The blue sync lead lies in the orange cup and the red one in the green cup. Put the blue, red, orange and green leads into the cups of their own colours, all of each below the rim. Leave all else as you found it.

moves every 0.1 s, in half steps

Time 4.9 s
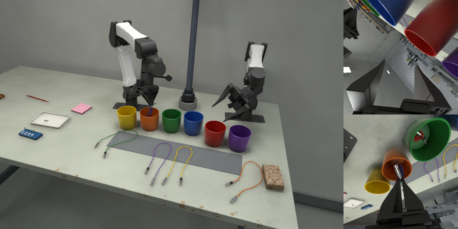C533 R474641485486597482577499436007 L549636457418527450556549433075

hold
hold
R502492500488494498500
R503488495473486496500
R503482490459480496500
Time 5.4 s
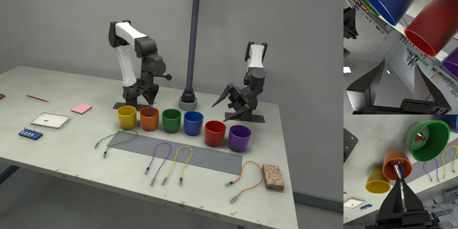C533 R474640486488597479578496438007 L549636457418527450556549433075

R499480482451476497500
R497468476447474498500
R497450476447472500500
R495418480450470501500
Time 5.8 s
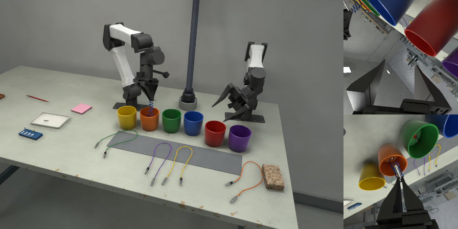C533 R474636485496590457584480450007 L549636457418527450556549433075

R494388487452468503500
R493364491452468505500
R488354498454466507500
R486354502457466510500
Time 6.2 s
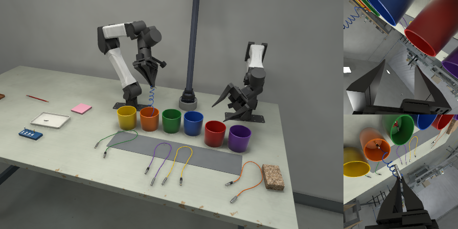C533 R476617483509576435590465472007 L549636457418527450556549433075

R486356504459464512500
R494360503461462512500
R500366502464460513500
R512376502466456517500
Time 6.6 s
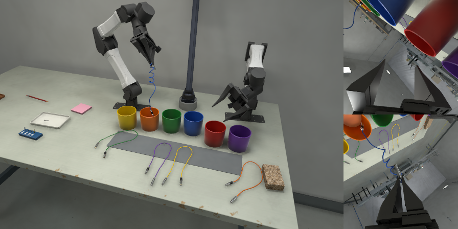C533 R476594483521560423592461495007 L549636457418527450556549433075

R528390498469452521500
R541414492475448524500
R553438486478446527500
R568460484480444527500
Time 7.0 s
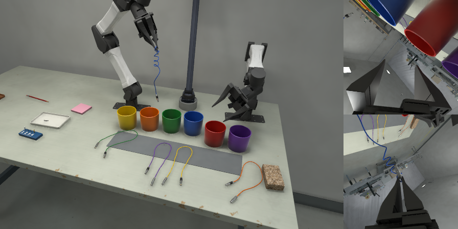C533 R481579483534552422593468519007 L549636457418527450556549433075

R588474481482440527500
R602484475483442525500
R611486474483442523500
R622488476484438518500
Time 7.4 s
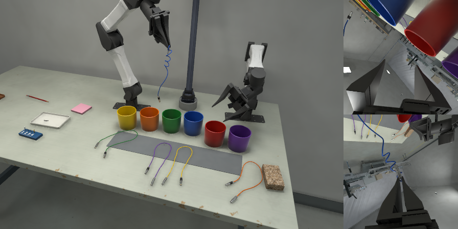C533 R494577480547554430588482545007 L549636457418527450556549433075

R624488478482438517500
R618488479482438515500
R607490483482438513500
R593502485483444510500
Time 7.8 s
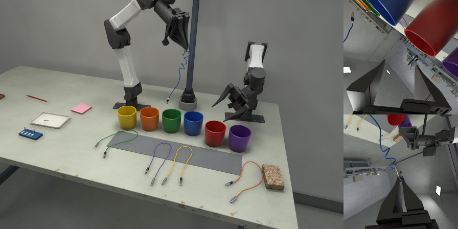C533 R511577477559555441574492567007 L549636457418527450556549433075

R581520488489452510500
R564550493502466516500
R550580495513480522500
R532608497523488531500
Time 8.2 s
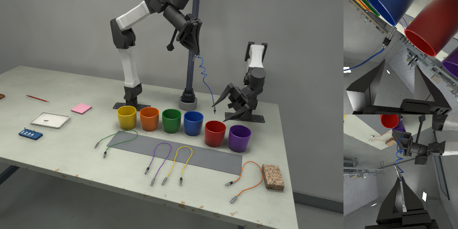C533 R521583476564560452561498579007 L549636457418527450556549433075

R514628500529494536500
R503638504532494542500
R497642507534494542500
R501640504527494534500
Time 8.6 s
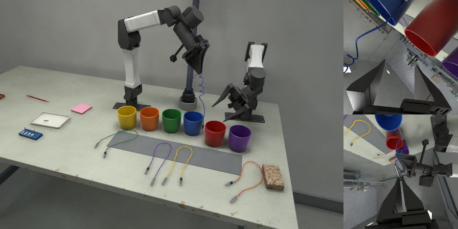C533 R524603475551577463560499580007 L549636457418527450556549433075

R502636500520494525500
R506628499
R513614494
R517582490
